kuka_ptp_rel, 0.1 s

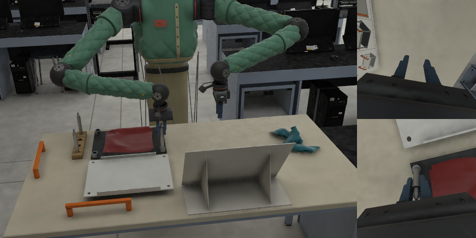R joints 61 39 -84 111 64 -87 71, 664 -91 111, 0 0 -100, 1 -100 0, 17. L joints 84 45 -98 109 82 -80 -28, 734 175 227, 0 0 -100, -100 5 0, 38. Torso joints 829. Base. Camera 2310 -170 1029, -88 9 -46, 11 99 -2

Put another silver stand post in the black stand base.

R: PTP_REL {A1 -0.01, A2 -0.02, A3 -0.03, A4 -0.03, A5 -0.06, A6 0.00, A7 0.01}
R: GRIP(44.4)
